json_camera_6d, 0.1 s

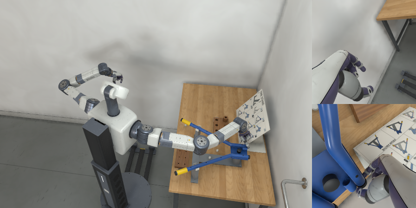R 634 289 1807, 45 89 9, 14 -17 97, 15, tips 13 26 124, 15 68 126, 6 45 63, -10 43 56, -22 42 51. L -305 -168 2113, 2 72 70, -68 52 -52, 24, tips 15 -19 124, 15 -74 125, 6 -43 74, -10 -40 66, -21 -39 60. Base. Camera 2425, -3 -72 -70
{"right": {"position": [0.634, 0.289, 1.807], "rotation": [-0.879, 0.429, 0.207, 0.144, -0.174, 0.974], "gripper": 0.015, "thumb": [0.013, 0.026, 0.124], "index": [0.015, 0.068, 0.126], "middle": [0.006, 0.045, 0.063], "ring": [-0.010, 0.043, 0.056], "little": [-0.022, 0.042, 0.051]}, "left": {"position": [-0.305, -0.168, 2.113], "rotation": [0.734, 0.460, -0.500, -0.679, 0.522, -0.516], "gripper": 0.024, "thumb": [0.015, -0.019, 0.124], "index": [0.015, -0.074, 0.125], "middle": [0.006, -0.043, 0.074], "ring": [-0.010, -0.040, 0.066], "little": [-0.021, -0.039, 0.060]}, "base": [0.000, 0.000, 0.000]}

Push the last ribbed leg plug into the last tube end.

{"right": {"position": [0.632, 0.288, 1.807], "rotation": [-0.880, 0.429, 0.204, 0.142, -0.173, 0.975], "gripper": 0.019, "thumb": [0.013, 0.023, 0.124], "index": [0.015, 0.069, 0.126], "middle": [0.006, 0.045, 0.063], "ring": [-0.010, 0.043, 0.056], "little": [-0.021, 0.041, 0.051]}, "left": {"position": [-0.306, -0.168, 2.114], "rotation": [0.733, 0.460, -0.501, -0.679, 0.523, -0.515], "gripper": 0.024, "thumb": [0.015, -0.020, 0.124], "index": [0.015, -0.074, 0.126], "middle": [0.006, -0.044, 0.074], "ring": [-0.010, -0.040, 0.066], "little": [-0.021, -0.039, 0.059]}, "base": [0.000, 0.000, 0.000]}
